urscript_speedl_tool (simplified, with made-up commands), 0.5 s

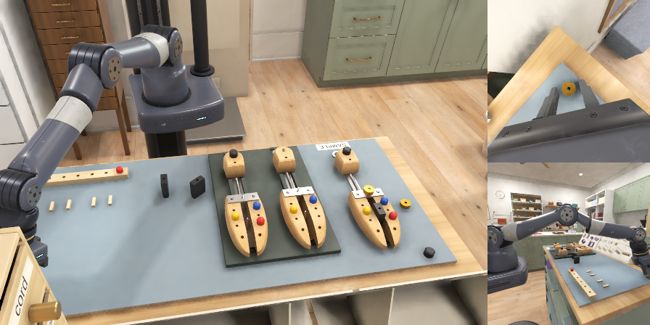R -443 739 467, -15 91 -38, -93 1 37, 42. Base. Camera 766, 1 64 77, 100 -1 0

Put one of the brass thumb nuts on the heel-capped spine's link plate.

speedl(in_tool([-0.001, 0.000, 0.000, -0.01, 0.00, 0.02]), a=5)
rq_move(222)
set_base([0.000, 0.000, 0.000])
